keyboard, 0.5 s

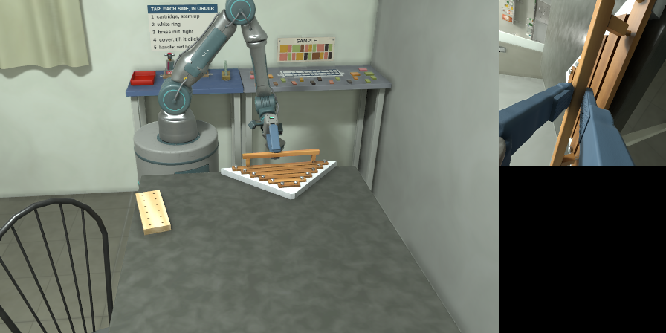R 93 765 1551, 13 46 -88, -7 89 46, 15. Base. Camera 1584, 0 46 89, 100 0 0

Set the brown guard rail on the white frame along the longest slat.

> a1 w4 z15
